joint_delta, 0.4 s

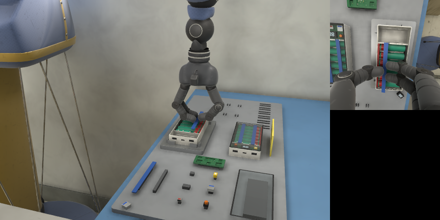R joints 98 34 -117 114 -67 -3 -5, 669 -146 57, 1 -1 -100, -99 12 -1, 3, tips 0 -14 159, 15 11 160, -15 11 160. Torso joints 725. Base. Camera 739 -1049 433, -17 92 -36, 98 18 0

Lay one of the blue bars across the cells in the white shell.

R494501501493504504497497t500504498i500498498m500498499 B500500500
